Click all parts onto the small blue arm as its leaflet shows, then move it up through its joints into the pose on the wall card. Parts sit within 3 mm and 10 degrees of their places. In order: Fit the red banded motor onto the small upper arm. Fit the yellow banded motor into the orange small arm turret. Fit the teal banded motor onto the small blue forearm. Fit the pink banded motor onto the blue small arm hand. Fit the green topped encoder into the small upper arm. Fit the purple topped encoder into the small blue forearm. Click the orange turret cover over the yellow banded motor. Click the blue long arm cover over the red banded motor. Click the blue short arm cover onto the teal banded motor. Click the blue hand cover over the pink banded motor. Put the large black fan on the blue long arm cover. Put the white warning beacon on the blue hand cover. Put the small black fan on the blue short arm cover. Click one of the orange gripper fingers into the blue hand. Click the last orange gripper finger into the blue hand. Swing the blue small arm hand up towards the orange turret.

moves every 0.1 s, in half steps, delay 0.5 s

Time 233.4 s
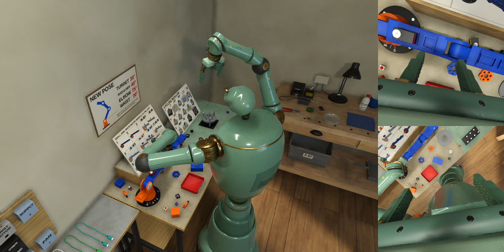C537 R528653566489598516584500554110e595636568 L457782547465594507535506594057e443719481

L546570537517492542500
L515592523519494542500
L483600512519494540500
L457594509516496536500
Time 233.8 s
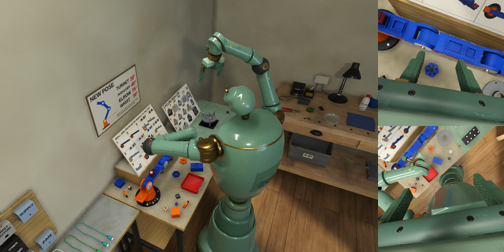C537 R528653566489598516584500554110e595636568 L475783562438578512527507596057e451722517

L435576511511498523500
L423558513
L431540510e476518466
L450526506e481514470
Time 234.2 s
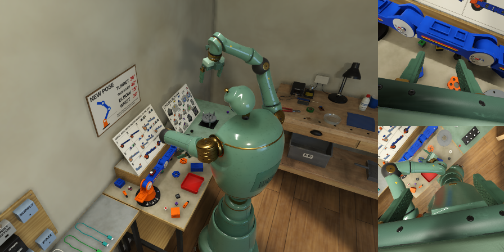C537 R528653566489598516584500554110e595636568 L480802568416552516520502598057e470732538

L474512501e486508479
L490504499
hold
hold
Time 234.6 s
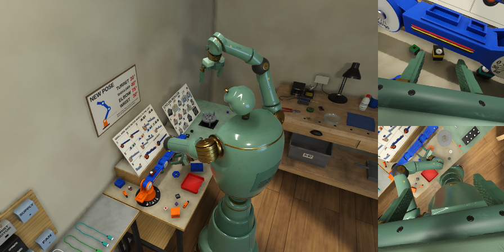C537 R528653566489598516584500554110e595636568 L465815571410541517519500598057e471742533

hold
hold
L518494496500500500494
L535490492
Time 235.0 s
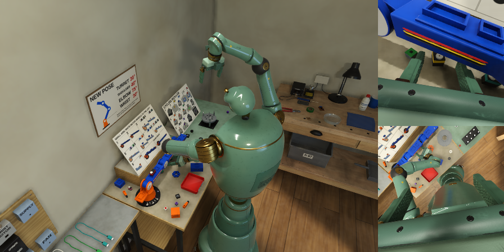C537 R528653566489598516584500554110e595636568 L461817572411542517519500598057e469743531

L543490491
L543490491
L545488491
L543488491
L545488491e520506514
